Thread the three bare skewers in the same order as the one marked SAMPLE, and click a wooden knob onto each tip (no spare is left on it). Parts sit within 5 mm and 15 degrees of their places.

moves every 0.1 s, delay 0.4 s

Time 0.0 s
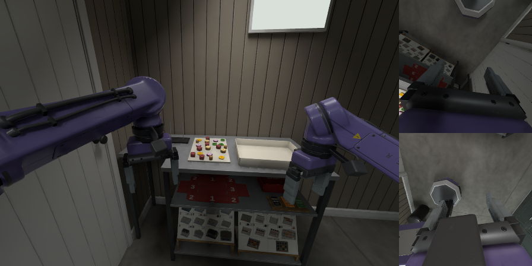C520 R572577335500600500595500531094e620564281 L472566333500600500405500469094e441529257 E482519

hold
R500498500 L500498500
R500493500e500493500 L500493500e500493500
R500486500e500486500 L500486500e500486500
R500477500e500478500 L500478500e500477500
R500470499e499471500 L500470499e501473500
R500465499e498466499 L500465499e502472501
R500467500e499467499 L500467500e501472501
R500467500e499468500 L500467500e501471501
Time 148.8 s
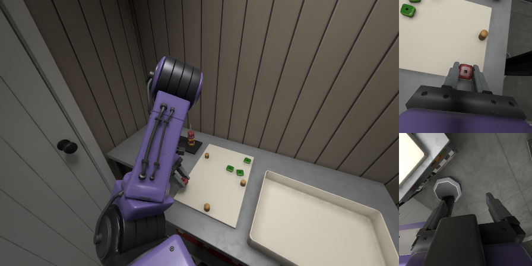C537 R626570193500600500558500419094e588557131 L484637353555581479464500407030e488526326 E555536

L469466571500465500500e480500505
L470466570500465500500e484502506
L470467569500465499500e487503506
L470468569501465500500e490505507
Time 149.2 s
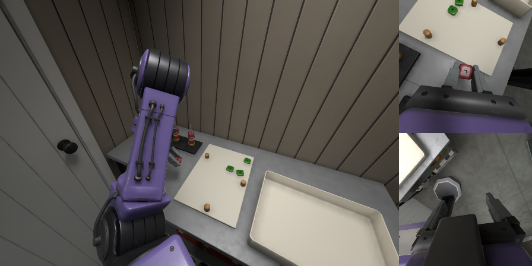C537 R626570193500600500558500419094e589557131 L475626373558581497495500400030e481524326 E555536

L470469569501465500500e492507509
L470470570501465500500e494510512
L469472572501465500500e494514516
L467475574501465500500e494520521
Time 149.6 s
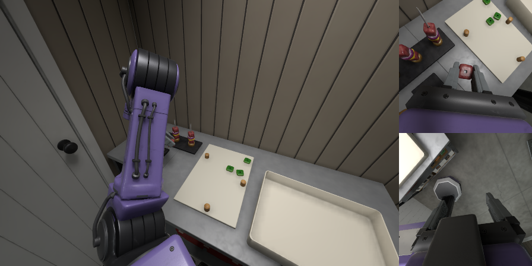C537 R626570193500600500558500419094e588557131 L466616394556581517531499405030e477525328 E555536

L466480577501465500500e493526526
L465485579501466500500e490533530
L465491579501468500500e486540533
L469498569501474500500e484543531
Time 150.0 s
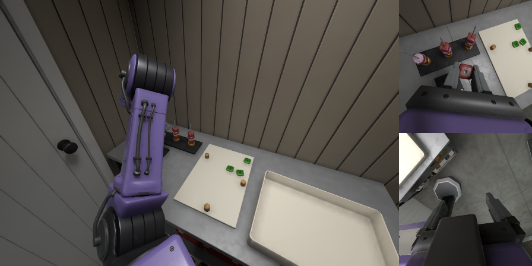C537 R626570193500600500558500419094e588557131 L457607416546581536562499422030e474529332 E555536

L475504556501480500500
L483511539
L489515525501493500500
L494513513
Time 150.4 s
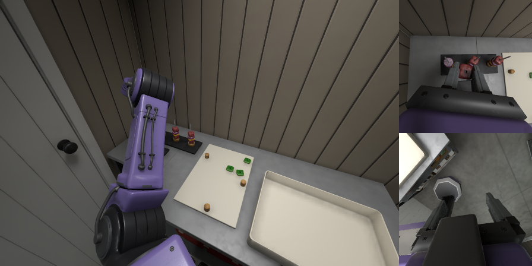C537 R626570193500600500558500419094e588557131 L445603441530582549586499449030e470540341 E555536

hold
hold
hold
L500500500501500500500
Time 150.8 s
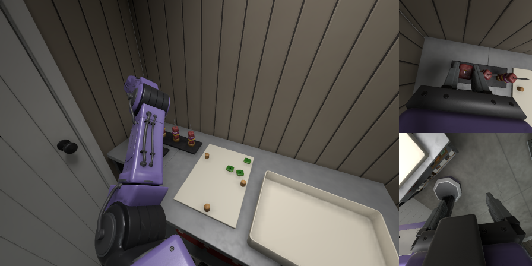C537 R626570193500600500558500419094e589557131 L441607448526581552590499456030e466549347 E555536

hold
hold
hold
L500503500
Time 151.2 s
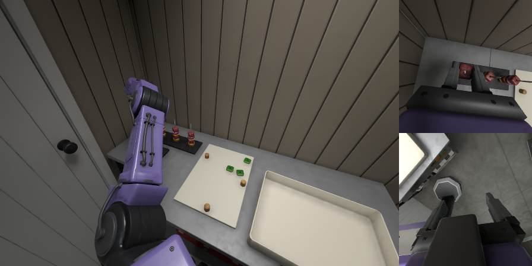C537 R626570193500600500558500419094e588557131 L441607449526581553590499456030e466549347 E555536

L500506500500500501500
L500511500
L499516500
L500526500
L500536500
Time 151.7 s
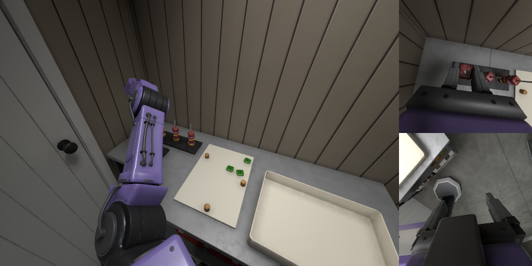C537 R626570193500600500558500419094e588557131 L441608449526581553590500456030e466549347 E555536

L500545500
L500550500
L499544500e498520507
L500534500e499517506
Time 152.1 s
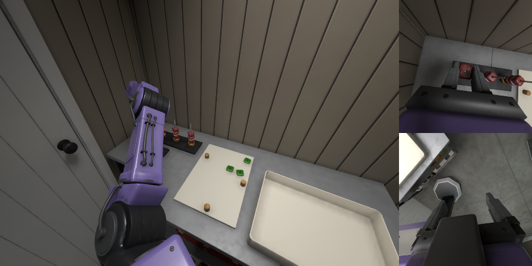C537 R626570193500600500558500419094e588557131 L441613449525581553590500456030e466552348 E555536

L499520499
L500510499500500500511
hold
hold
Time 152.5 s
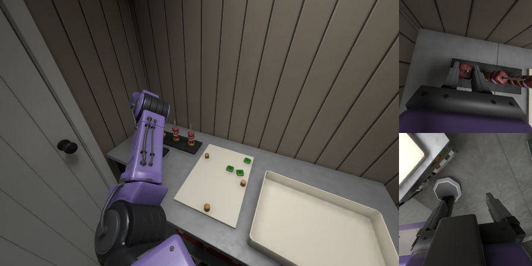C537 R626570193500600500558500419094e588557131 L441628449525581553590500456030e465557350 E555536

hold
L499488498
L497476494
L491462479
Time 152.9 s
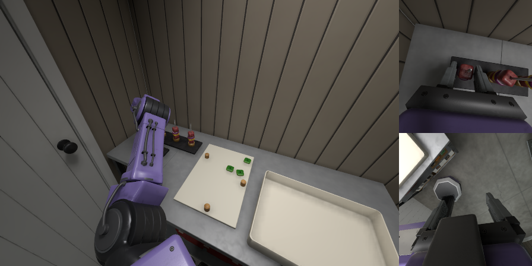C537 R626570193500600500558500419094e588557131 L441631449525581553590500456041e465558351 E555536

L487455462500501500500e511453480
L497460448499505500500e518447474
L516470442499510500500e524450472
L542487445498516501500e531458472
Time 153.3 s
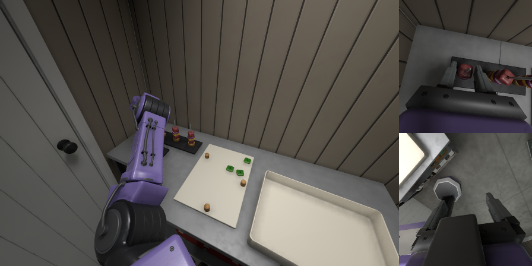C537 R626570193500600500558500419094e589557131 L441626448526581553590500456041e466554349 E555536

L563501449497520501504e536467473
L576510454497523502500e538475476
L583514455497524502500e539481477
L584515455497526502500e538485477
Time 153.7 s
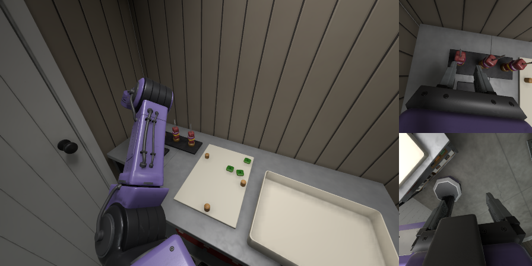C537 R626570193500600500558500419094e589557131 L443616432529581551586500450041e472539342 E555536

L585516455497526502500e537488477
L585516455497527502500e536491477
L585517455497527503500e535494477
L585517455497528503500e535496477
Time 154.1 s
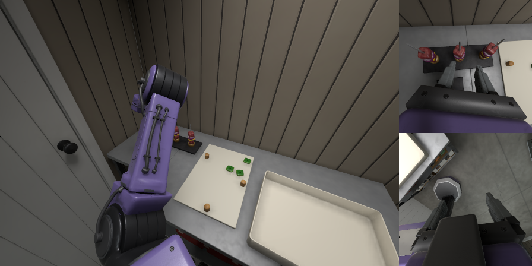C537 R626570193500600500558500419094e588557131 L466619419538583541572501431046e484532334 E555536

L584517455498528503500e534498477
L584516455498527502500e534500477
L584516454498527502500e534502477
L584516455499526503500e534505476
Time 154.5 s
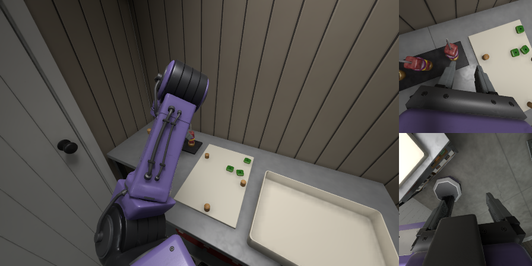C537 R626570193500600500558500419094e588557131 L491623406545585527551501414046e495530327 E555536

L583516455499525503500e533507476
L582515456499524503500e532509476
L580515457499522502500e530510477
L570514462499517501500e527511480
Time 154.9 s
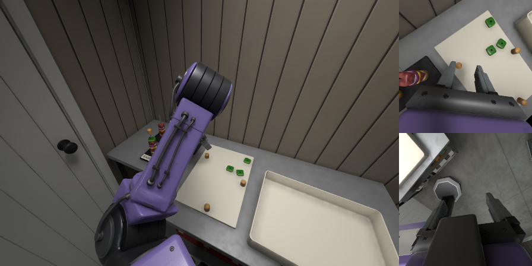C537 R626570193500600500558500419094e589557131 L517628393548587513525500403046e505530320 E555536

L558514468500512501500
L541517478
L528520485500503500500
L515524492
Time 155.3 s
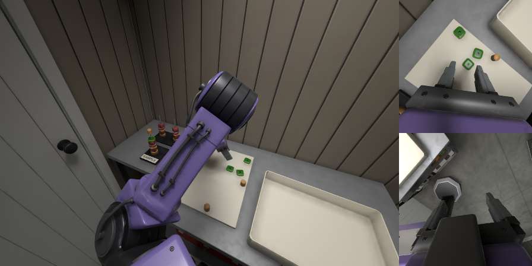C537 R626570193500600500558500419094e588557131 L541632380547588501502500400045e515533313 E555536

L507525496
L503520499
hold
hold
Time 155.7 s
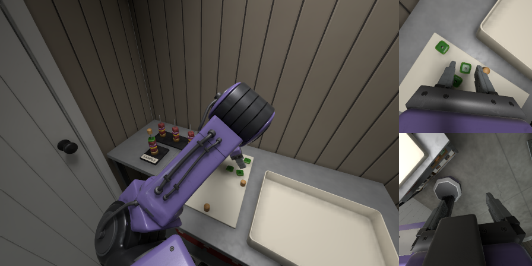C537 R626570193500600500558500419094e588557131 L552638374546589498496500400045e519536311 E555536

hold
L499500499
hold
L499501500
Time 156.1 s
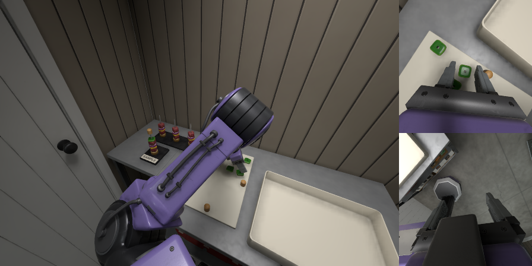C537 R626570193500600500558500419094e588557131 L553643374547588498496500400045e520538312 E555536

L498507499500501500500
L497515498e504509505
L497521497500502500500
L498523498500501500497
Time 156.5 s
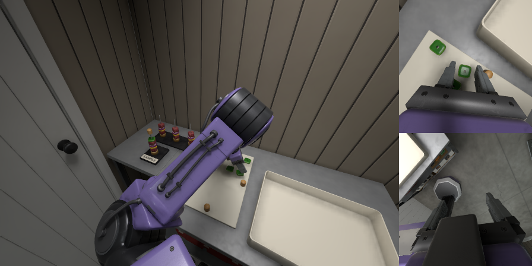C537 R626570193500600500558500419094e588557131 L553643374547588498496500400045e520538313 E555536

L500519500
L500514500500500500497
hold
L500504500500500500497
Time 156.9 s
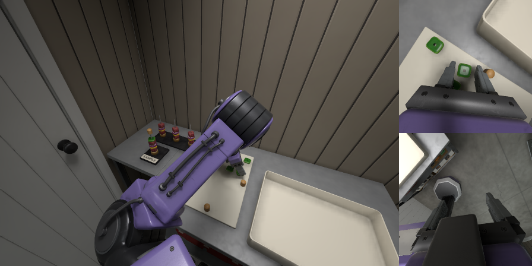C537 R626570193500600500558500419094e588557131 L552648373547588497494500400043e521541314 E555536

L500501500
L500500500500500500497
hold
L500500500500500500497
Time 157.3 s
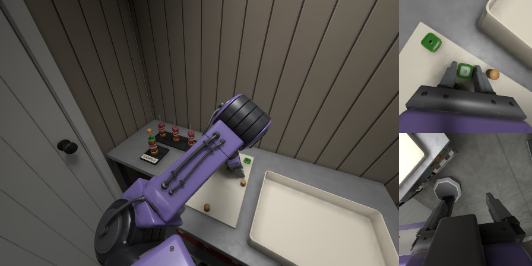C537 R626570193500600500558500419094e588557131 L552652373547588497494500400037e522543316 E555536

hold
L500500500500500500497
hold
L500500500500500500497
hold
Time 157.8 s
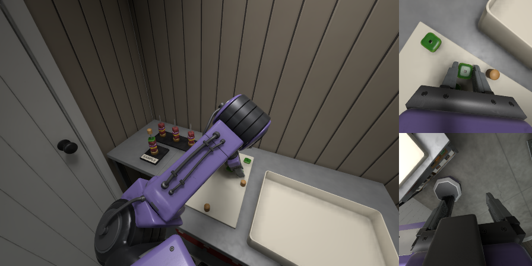C537 R626570193500600500558500419094e588557131 L552652373547588497494500400034e522543316 E555536

hold
L500488500
L498474502e496486490
L490456509e490478488
L478445518e484475492
L462443531500499500500e476476503
L450445542e470480514
L441449549e466484522
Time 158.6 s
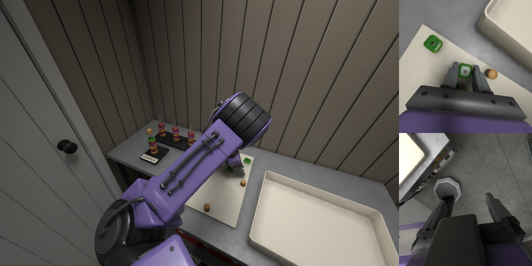C537 R626570193500600500558500419094e588557131 L551644374547588497494500400034e520540314 E555536

L438452552500499500500e464489527
L436452553500499500500e462492529
L436453553e460496530
L435455553500499500500e457500533
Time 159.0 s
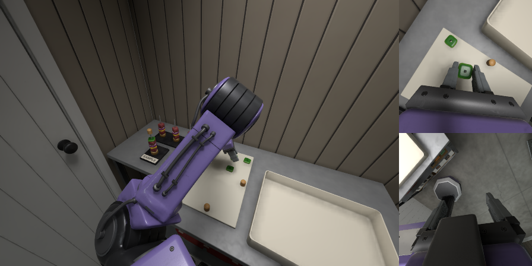C537 R626570193500600500558500419094e588557131 L537627386547588498495500400034e513533316 E555536

L434459554e454506536
L432466556500498500500e451514539
L432475557e449523542
L437487552
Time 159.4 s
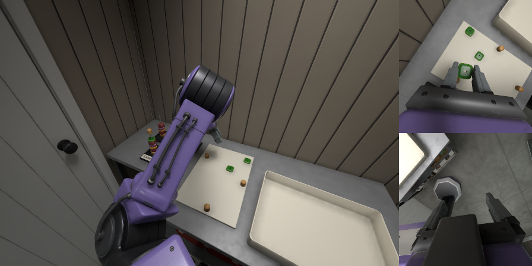C537 R626570193500600500558500419094e588557131 L517613402547588498496500400034e501531325 E555536

L448498543
L463508531
L477515519
L489513510
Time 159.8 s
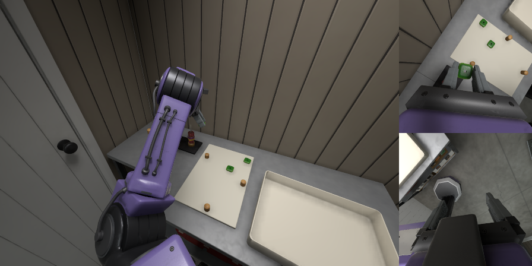C537 R626570193500600500558500419094e589557131 L500605417547588498497500400034e486536337 E555536

hold
hold
hold
hold
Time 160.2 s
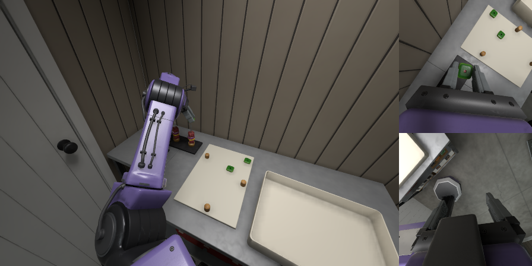C537 R626570193500600500558500419094e589557131 L490608425547588498498500400034e478544344 E555536

L500503500
L500506500
L500511500
L500516500
L500529500
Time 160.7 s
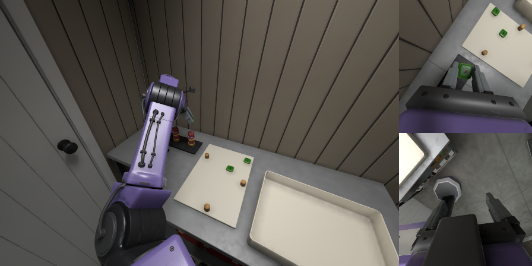C537 R626570193500600500558500419094e589557131 L490609425547588499498500400034e477545344 E555536

L500539500e507515507
L500541500
L500535500
L500523500
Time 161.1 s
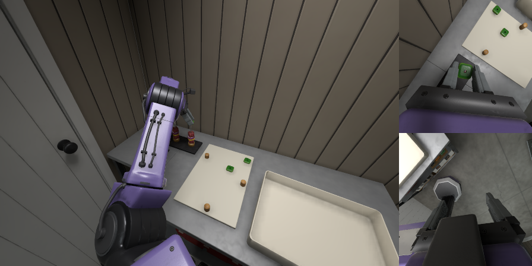C537 R626570193500600500558500419094e588557131 L490613425547588499498500400034e477546345 E555536

L499512500500500500511
hold
hold
L500500499
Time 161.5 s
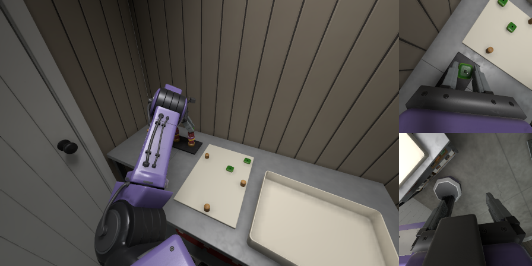C537 R626570193500600500558500419094e588558131 L490625425547588499498500400034e479551347 E555536

hold
hold
hold
hold
L500488500
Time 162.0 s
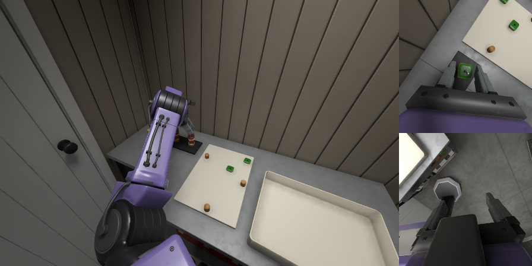C537 R626570193500600500558500419094e589558131 L489626425547588499497500400045e479552347 E555536

L500475500
L501456500
L504447498
L516455493500502500500
L531473487500504500500e518483486
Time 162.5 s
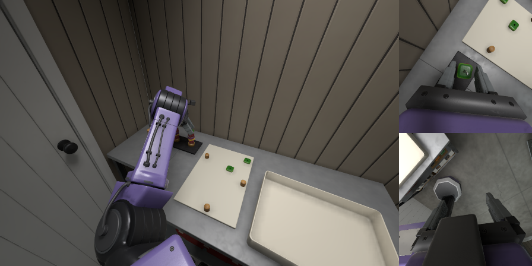C537 R626570193500600500558500419094e589557131 L489625425547588499498500400045e479550347 E555536

L550496479500508500500
L565514473500512501500
L575524468500515500500
L579528466500517500500e543503487
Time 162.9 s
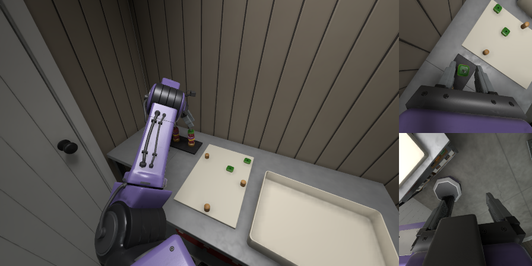C537 R626570193500600500558500419094e589558131 L492611424547588499497500400045e479544344 E555536

L580529465500518500500e542508488
L580529464500519500500e541512489
L580530464500519500500e540517490
L580530464500519500500
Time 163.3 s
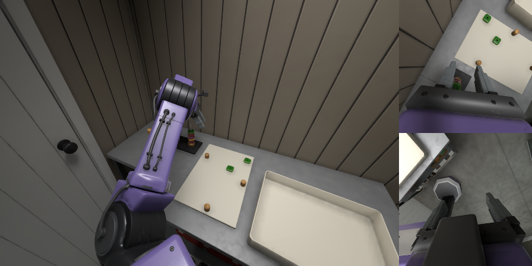C537 R626570193500600500558500419094e588557131 L513615415546588492483500401045e491542339 E555536

L580530465500518500500
L577529466500516500500
L568527470500513500500
L556524476500509499500
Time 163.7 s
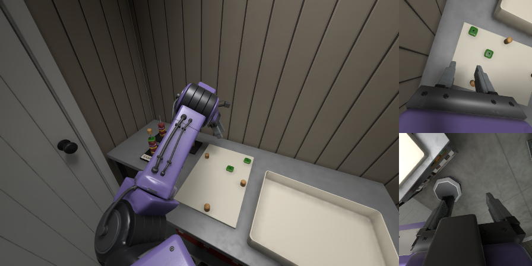C537 R626570193500600500558500419094e588557131 L535623406544589485466500406045e504546336 E555536

L540524483
L526525489
L514526494e510519501
L507525497
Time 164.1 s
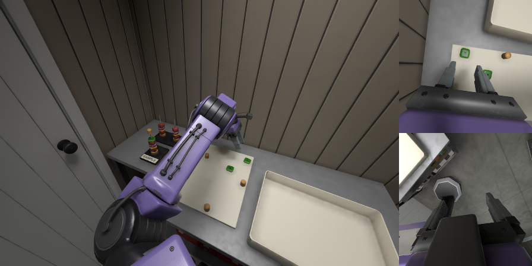C537 R626570193500600500558500419094e588557131 L558632396540589477451500413045e512554334 E555536

L502519499500500500500
hold
hold
hold
